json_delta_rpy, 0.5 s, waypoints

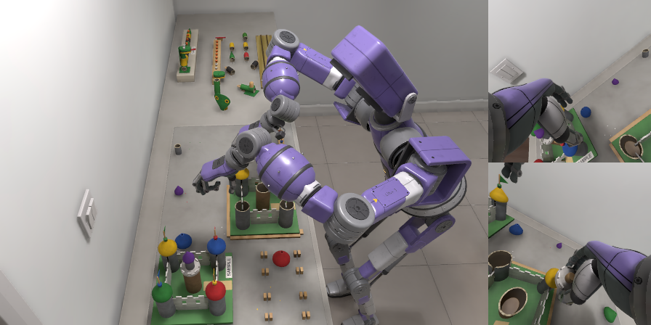R 481 -124 1032, 1 -1 -100, 92 -40 1, 49, tips 15 15 124, 23 79 126, 6 79 125, -10 42 56. L 620 60 1099, 0 0 -100, -96 29 0, 64, tips 16 -7 124, 24 -86 125, 6 -86 125, -10 -40 66. Base. Camera 715 859 1976, -15 -70 -69, -97 23 -2

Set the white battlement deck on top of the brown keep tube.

{"right": {"position": {"x": -24.8, "y": 79.7, "z": -38.4}, "rotation": {"roll": 0.1, "pitch": 0.3, "yaw": -5.7}, "grip": 0.36, "thumb": {"thumb_x": 1.1, "thumb_y": 9.7, "thumb_z": -1.0}, "index": {"index_x": -0.5, "index_y": -4.7, "index_z": -0.3}, "middle": {"middle_x": 0.0, "middle_y": -4.7, "middle_z": -0.9}, "ring": {"ring_x": 0.0, "ring_y": -0.3, "ring_z": 0.5}}, "left": {"position": {"x": 0.1, "y": 0.5, "z": 0.0}, "thumb": {"thumb_x": 0.0, "thumb_y": 0.1, "thumb_z": 0.0}, "index": {"index_x": 0.0, "index_y": -0.2, "index_z": 0.0}, "middle": {"middle_x": -0.1, "middle_y": 0.2, "middle_z": 0.0}, "ring": {"ring_x": 0.0, "ring_y": 0.0, "ring_z": -0.3}}, "base": {"forward": 0.1, "left": 0.0, "turn_left": 0.0}}
